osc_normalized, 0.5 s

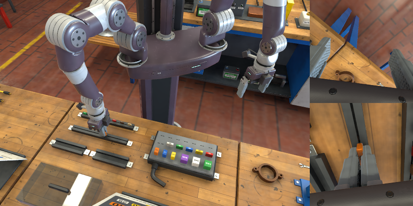R 219 -380 43, 0 0 -100, -83 55 0, 8. L 318 251 216, 0 0 -100, 0 100 0, 94. Base. Camera 816 -320 855, -64 20 -74, 29 96 0

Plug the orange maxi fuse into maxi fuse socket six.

[0.081, 0.127, 0.318, 0.000, 0.000, 0.000, 1.00, -0.002, 0.000, 0.001, 0.000, 0.000, 0.000, -1.00, 0.000, 0.000, 0.000]
